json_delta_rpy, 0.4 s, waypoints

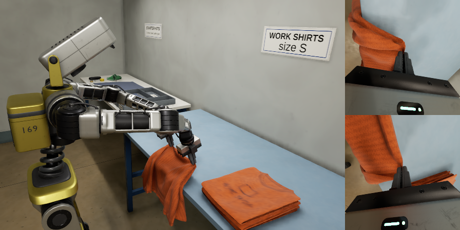R 594 -101 89, 31 1 -95, 95 2 31, 2. L 590 113 89, 32 0 -95, 95 2 32, 3. Base. Camera -42 -989 724, 47 81 -34, 87 -49 2

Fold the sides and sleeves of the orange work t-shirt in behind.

{"right": {"position": {"x": 9.3, "y": 0.4, "z": 3.7}, "rotation": {"roll": 0.0, "pitch": 0.1, "yaw": 0.0}, "grip": 0.00}, "left": {"position": {"x": 10.1, "y": 0.9, "z": 4.4}, "rotation": {"roll": 0.0, "pitch": 0.0, "yaw": 0.1}, "grip": 0.00}}
